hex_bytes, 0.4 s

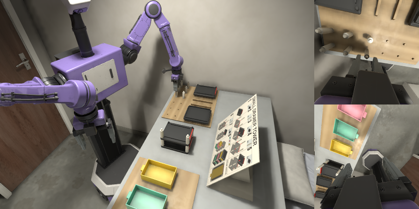R -244 493 432, 0 100 0, -97 0 -24, 94. L 93 730 1117, 0 100 0, -37 0 -93, 36. Base. Camera 821, -4 62 79, 100 7 0

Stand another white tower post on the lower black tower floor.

8008008008008008000008048009D68008008009E7800800800
